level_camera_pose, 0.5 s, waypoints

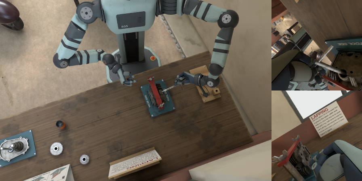R -27 1235 455, 97 17 -16, -16 1 -99, 0, tips 17 37 67, 15 40 104, 5 37 62, -8 34 55. L 189 1193 422, -91 28 -30, 13 -49 -86, 0, tips 13 -52 97, 19 -37 103, 4 -26 96, -9 -37 47. Base. Camera 1335, -2 95 31, 100 2 0
R493809364597517484484501401000t500500500i500500500m500500500r500500500 L547798356409528470513451414000t500500500i500500500m500500500r500500500 B500500500

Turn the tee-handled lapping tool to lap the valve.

R493808364i500499500 L549803359410530469467406505000t507479482i495516490m500503498
